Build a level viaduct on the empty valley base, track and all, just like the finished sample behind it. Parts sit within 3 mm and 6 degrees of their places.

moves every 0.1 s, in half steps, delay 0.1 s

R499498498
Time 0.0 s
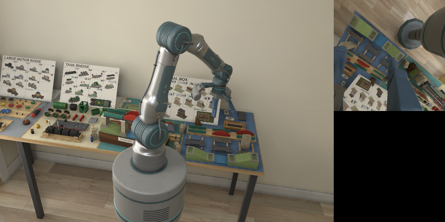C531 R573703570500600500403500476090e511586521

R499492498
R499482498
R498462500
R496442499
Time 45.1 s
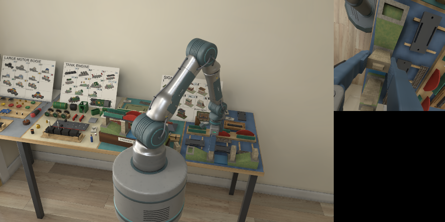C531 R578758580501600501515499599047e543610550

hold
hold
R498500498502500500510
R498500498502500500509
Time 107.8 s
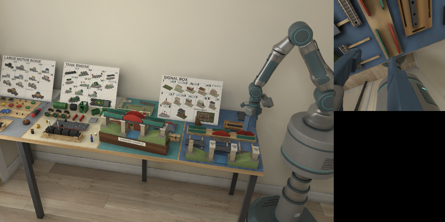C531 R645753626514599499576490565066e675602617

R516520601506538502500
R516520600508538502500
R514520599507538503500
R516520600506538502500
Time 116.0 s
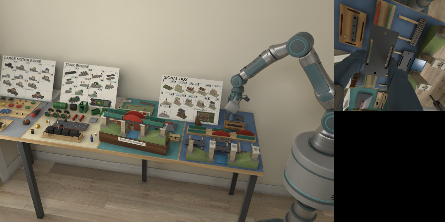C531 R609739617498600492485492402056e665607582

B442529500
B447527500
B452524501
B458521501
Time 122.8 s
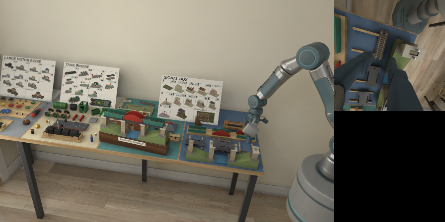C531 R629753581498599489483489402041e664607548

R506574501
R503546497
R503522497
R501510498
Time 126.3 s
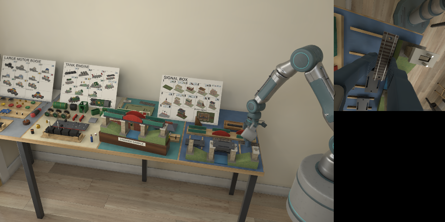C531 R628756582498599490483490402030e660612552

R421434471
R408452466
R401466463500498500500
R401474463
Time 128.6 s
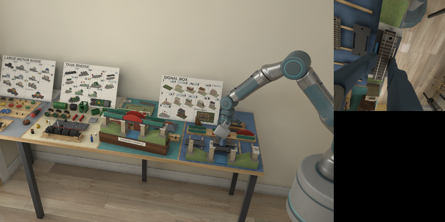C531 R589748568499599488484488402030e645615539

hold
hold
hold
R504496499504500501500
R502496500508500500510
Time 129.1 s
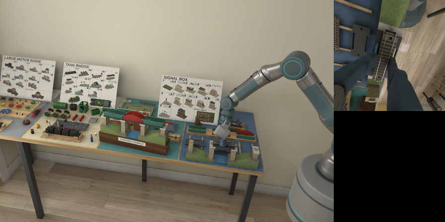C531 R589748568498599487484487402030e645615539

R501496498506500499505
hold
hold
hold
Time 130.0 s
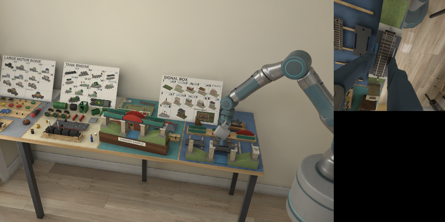C531 R589746568499600491483491402036e645614537

R506482523503558495500
R508490527504570494500
R507496528504576494500
R506496527504576495505
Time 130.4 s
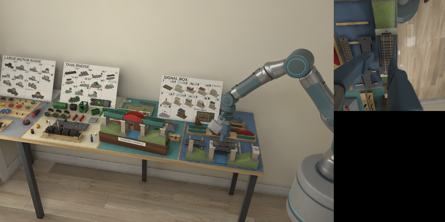C531 R590743573499600493446494416041e647612538

R506494527506576495500
R507492526505576497503
R509494527505576496500
R509496528505576498503
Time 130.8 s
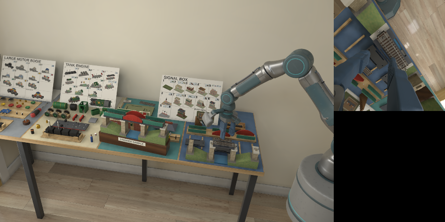C531 R591742579500600496409499458049e648613540

R506496529507576498500
R506494527506576499500
R506494528506576500500
R508494527506576499505
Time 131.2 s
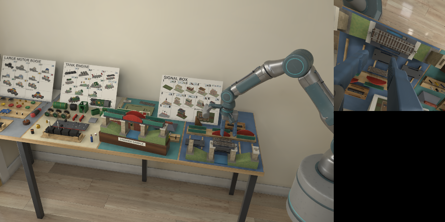C531 R592742585501600500401501513052e648614542

R508496527504576501500
R506496528505576502503
R507498529506576501500
R507502526507576502503
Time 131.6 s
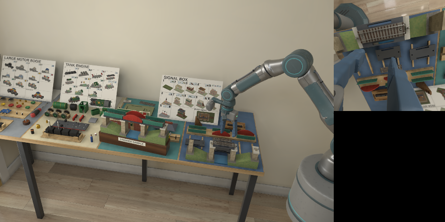C531 R593741591501600502424499565060e649615544

R508510528506576502500
R506516528507576504500
R507530529507576505500
R506544524505570504503
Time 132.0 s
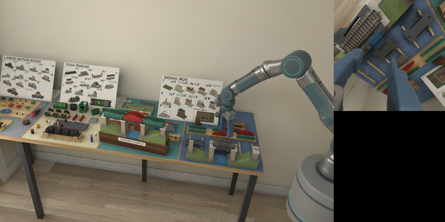C531 R594744598501600505471495595063e648617547

R506566519504556502500
R504584512504538504500
R505584506504520502500
R504568501
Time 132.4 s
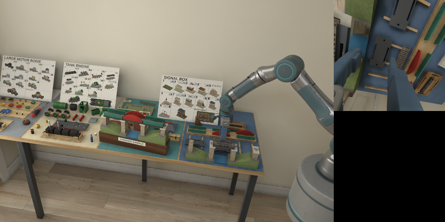C531 R594758602502600507513492599066e644626553

R502542498
R504520497
R502508500
R502506500
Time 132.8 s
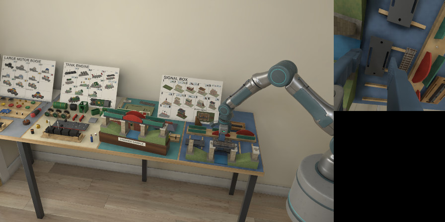C531 R595769603502600508515491598066e640632555

R502504500
hold
hold
hold
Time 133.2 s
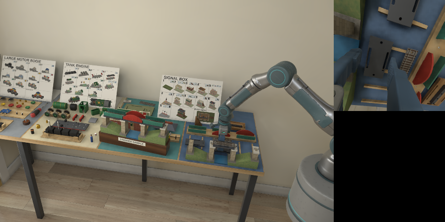C531 R595770603502600509515491598066e640633556

R502502500
R502510500
R502522500
R502526498
R501522496
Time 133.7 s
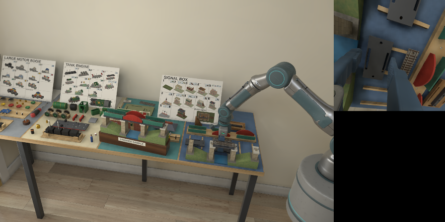C531 R595773603502600509515491598066e639635556

R501512496
R503506495
hold
hold
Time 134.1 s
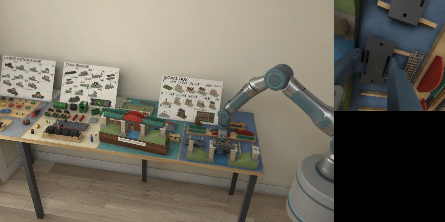C531 R595777602502600509515491598066e638638557

R502498500500500502460
R502498500500500502460
R502496500500500500460
R502496498500500500460
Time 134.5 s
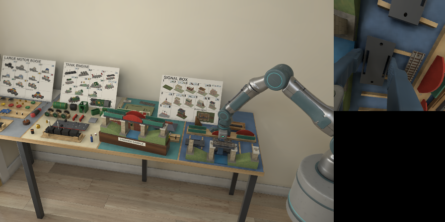C531 R595777602501600509515491598058e638638557

R502496498500500500490
R502496500500500500490
R502496500500500500490
hold
hold
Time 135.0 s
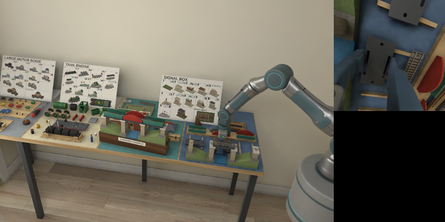C531 R595777602502600508515491598057e638638557

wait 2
R502488500
R502478500
R502458498
R504440497
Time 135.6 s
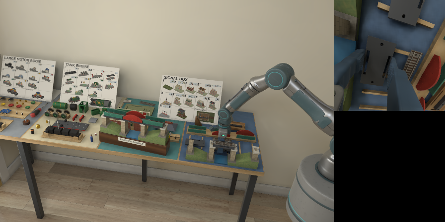C531 R595774602502600509515491598057e639636557

R505420495
R510408490
R522404477
R537412462
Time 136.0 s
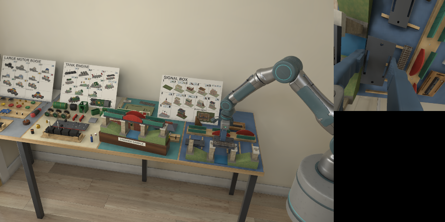C531 R596757601501600509515491598057e644626552

R550428445498498500500
R560444435498498498500
R565458428
R567470426
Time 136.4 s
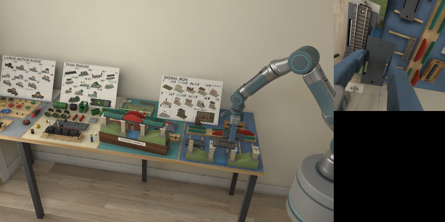C531 R606743589501600509514491599057e653610543

R560480433
R553490445
R537510460
R522528475
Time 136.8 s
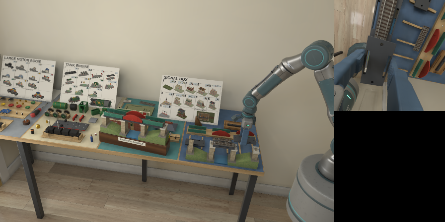C531 R618740576501600508514491599057e662601535

R510528488
R504516497498498500500
R504506497
R504504499
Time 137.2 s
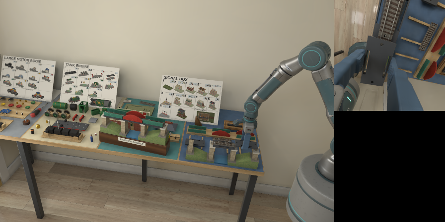C531 R620746575502600507513493599057e660602536

hold
R502500500
R502498498
hold
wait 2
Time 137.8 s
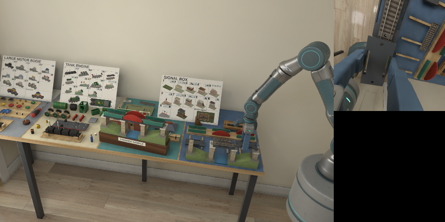C531 R620747574502600507513493599057e659603536

R502498500
R504502499
R504504499
R504506501
R504506501
R504506499
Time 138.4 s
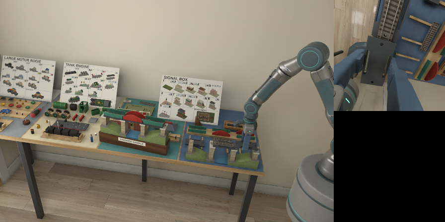C531 R620748575502600507513493599057e659604537

R504506497
R502508498
R502508498
R502506498
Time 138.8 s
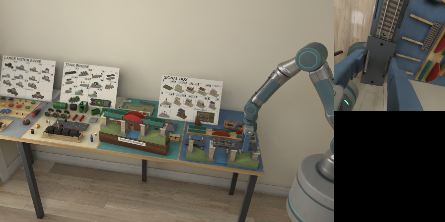C531 R620750575502600507514493599057e658605538

R504506497
R504506497
R502504500
hold
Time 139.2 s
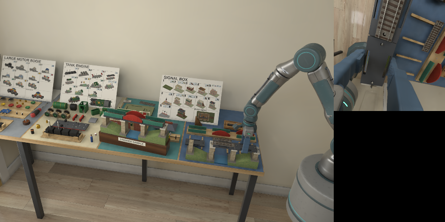C531 R620752575502600507514493599057e657606539

hold
R502500498500502500510
R502500498500502500509
hold
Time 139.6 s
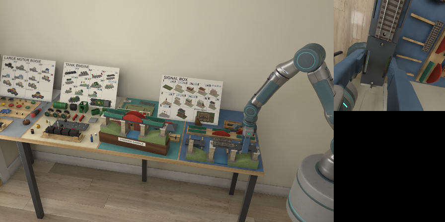C531 R620752575501600507514493599057e657606539

hold
hold
hold
R504488501
R503476504
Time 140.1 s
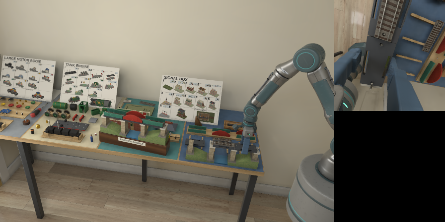C531 R620752575502600507514493599066e656606539

R503454504
R501440504500500500497
R493448520502500500500
R483468540502500500490
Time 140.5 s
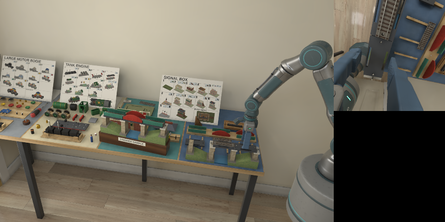C531 R620743576501600508514492599065e661602536

R472496564
R463516581502500500493
R459528593
R455530596502500500494
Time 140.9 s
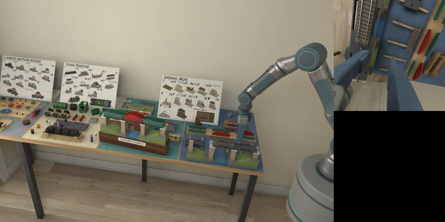C531 R613743591502600508514492599049e659606541

R456530598
R457536596504502501495
R463554584
R469570568
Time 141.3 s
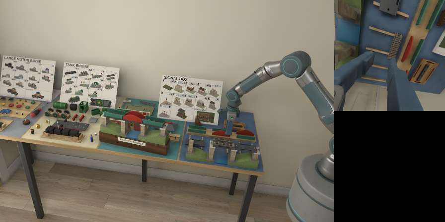C531 R604751612503600509515491598038e651620554

R480576543
R492570522
R499546506
R502522500
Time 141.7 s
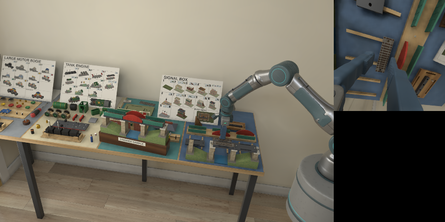C531 R600767620503600509515491598038e645635563

R502508498
R502506498502500502500
R502504498
hold
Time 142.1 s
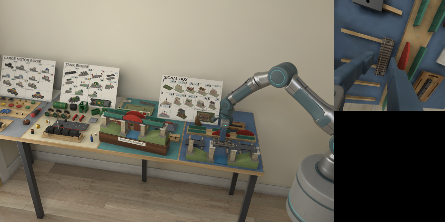C531 R600769620502599510515489598038e645637564

hold
hold
R504504499
R504512501
R505522503
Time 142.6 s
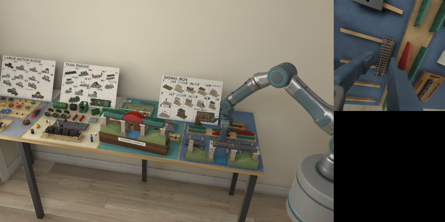C531 R600771620502599510515489598038e644638564

R502528502
R502524500
R502514498
R502504498
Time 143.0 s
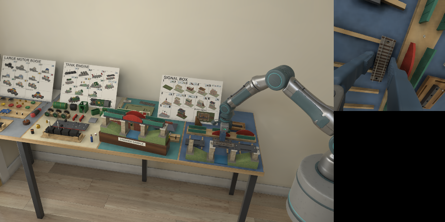C531 R600776621502599510515490598038e643642566

hold
hold
hold
R502496500500500500462
hold
